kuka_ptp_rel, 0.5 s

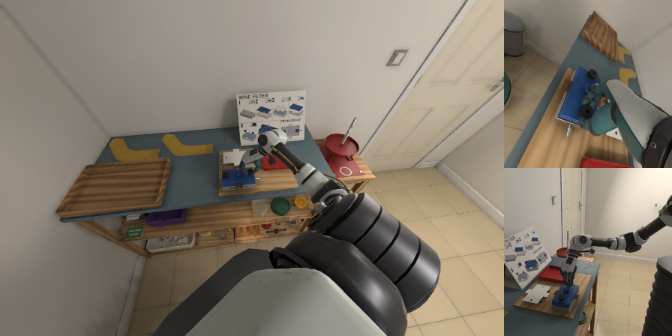R joints 10 41 90 69 -75 -50, 449 -389 896, 1 0 -100, 67 75 1, 24, tips 14 27 124, 24 66 125, 6 67 125, -10 43 56, -22 42 51. Torso joints 440. Base. Head -41 50. Camera 50 -57 1539, 49 -42 -77, -65 -76 0

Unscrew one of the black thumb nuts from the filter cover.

PTP_REL {A1 -9.38, A2 -2.86, A3 11.46, A4 -24.45, A5 11.57, A6 39.59}
GRIP(38.4)
SET_thumb({thumb_x -1.7, thumb_y -19.6, thumb_z 4.4})
SET_index({index_x 0.9, index_y 13.9, index_z 2.1})
SET_middle({middle_x 0.4, middle_y 13.3, middle_z 2.4})
SET_ring({ring_x 0.1, ring_y -2.3, ring_z 4.2})
SET_little({little_x -0.4, little_y -2.0, little_z 3.0})
